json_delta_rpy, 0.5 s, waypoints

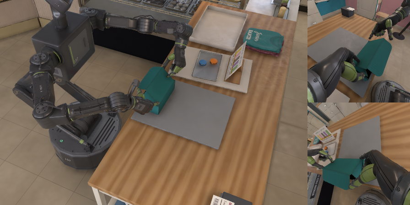R 558 -146 125, -21 87 -45, 90 -1 -45, 66, tips 15 -9 124, 15 102 125, 7 44 74, -10 40 66, -21 39 60. L 572 51 124, -51 -37 -78, -72 67 16, 24, tips 15 -20 124, 15 -74 126, 7 -44 74, -10 -40 66, -21 -39 60. Base. Camera 923 -988 1114, -25 62 -75, 92 38 1

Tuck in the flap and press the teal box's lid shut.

{"right": {"position": {"x": -2.7, "y": 27.1, "z": -1.2}, "rotation": {"roll": 0.2, "pitch": 0.8, "yaw": 0.0}, "thumb": {"thumb_x": 0.0, "thumb_y": 0.5, "thumb_z": 0.2}, "index": {"index_x": -0.3, "index_y": 0.6, "index_z": -0.2}, "middle": {"middle_x": 0.0, "middle_y": 0.0, "middle_z": -0.6}, "ring": {"ring_x": -0.1, "ring_y": -0.1, "ring_z": -0.1}, "little": {"little_x": -0.1, "little_y": 0.1, "little_z": -0.3}}, "left": {"position": {"x": -3.8, "y": 3.4, "z": -1.3}, "rotation": {"roll": 0.1, "pitch": 0.1, "yaw": -2.3}, "grip": 0.24, "thumb": {"thumb_x": 0.0, "thumb_y": 0.1, "thumb_z": 0.0}, "index": {"index_x": 0.0, "index_y": 0.8, "index_z": -1.0}, "middle": {"middle_x": 0.0, "middle_y": -0.2, "middle_z": -0.2}, "ring": {"ring_x": 0.0, "ring_y": 0.1, "ring_z": 0.0}, "little": {"little_x": 0.1, "little_y": -0.1, "little_z": 0.1}}, "base": {"forward": -0.1, "left": -0.2, "turn_left": 0.0}}
